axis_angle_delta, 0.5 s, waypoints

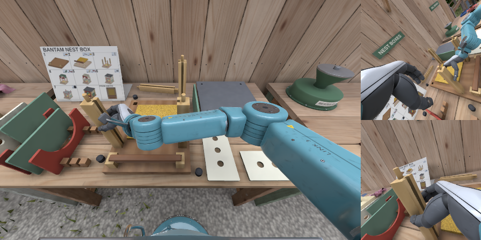R 429 258 179, -3 89 -46, 100 2 -1, 37, tips 15 20 124, 24 73 126, 6 71 126. L 355 400 373, 21 -14 -97, -80 55 -25, 50, tips 15 -14 124, 24 -79 125, 7 -80 125. Base. Head 0 48. Camera 153 0 494, 67 0 -74, 0 -100 0

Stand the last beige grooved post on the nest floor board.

right position: 0.0 -0.3 0.2; gripper: 5.1; thumb: 0.0 -0.7 0.0; index: 0.0 0.7 0.0; middle: 0.0 0.8 -0.1
left gripper: 5.0; thumb: 0.0 0.0 0.0; index: 0.0 0.1 0.0; middle: 0.0 0.0 -0.1
base: 0.0 0.0 0.0
